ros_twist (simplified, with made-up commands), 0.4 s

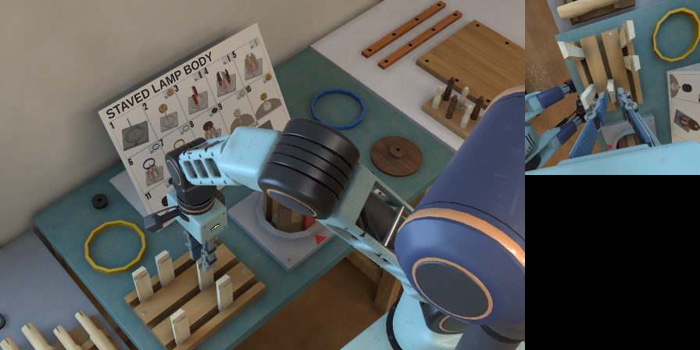R 427 185 929, 0 0 -100, 100 7 0, 24. Base. Camera -162 518 2028, 48 -39 -78, -62 -78 1

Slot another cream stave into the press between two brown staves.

twist: {linear: {x: 0.000, y: 0.000, z: 0.000}, angular: {x: 0.00, y: 0.00, z: 0.00}}
gripper: {position: 0.000}
cmd_vel: {linear: {x: 0.000, y: 0.000}, angular: {z: 0.000}}
